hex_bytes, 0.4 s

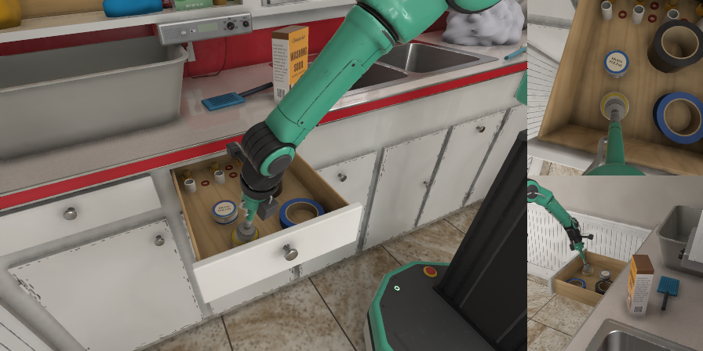R -69 484 444, -23 94 26, 78 2 63, 40. Camera 529, -4 60 80, 100 6 0

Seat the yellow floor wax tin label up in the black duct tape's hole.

7FC8029338047FA80CFFF
